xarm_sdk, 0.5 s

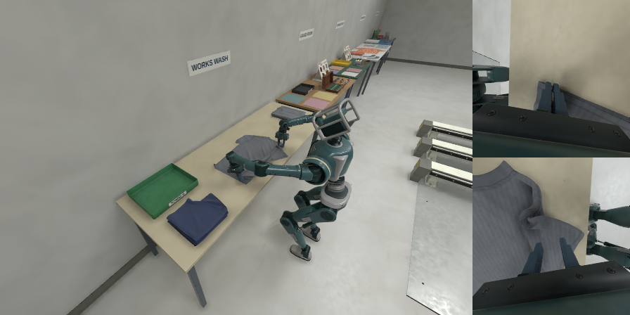R 464 -196 80, -5 4 -100, -99 -10 4, 33. L 513 340 39, -43 0 -90, 90 0 -43, 4. Base. Camera -132 1189 1110, 49 -61 -62, -79 -62 -2
right.set_servo_cartesian([463.9, -196.1, 80.3, 177.5, 2.3, -84.5])
right.set_gripper_position(259)
left.set_servo_cartesian([512.9, 340.2, 38.8, -154.7, -0.1, 89.8])
left.set_gripper_position(28)
base.move(0.0, 0.0, 0.0)

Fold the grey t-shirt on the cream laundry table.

right.set_servo_cartesian([426.4, -170.2, 76.1, 179.2, 0.1, -106.0])
left.set_servo_cartesian([512.8, 340.2, 38.9, -154.7, -0.1, 89.8])
left.set_gripper_position(43)
base.move(-0.1, 0.1, 0.0)
